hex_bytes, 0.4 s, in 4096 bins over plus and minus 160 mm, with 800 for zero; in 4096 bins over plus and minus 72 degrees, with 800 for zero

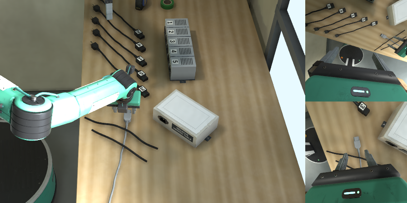R -59 1330 1175, 1 94 33, 100 1 -6, 54. L -128 1086 1443, 0 100 0, 20 0 -98, 110. Camera 1424, 2 74 67, 100 -3 0

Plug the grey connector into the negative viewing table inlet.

83D841A527FC7FC7EF82E800800800800800800000
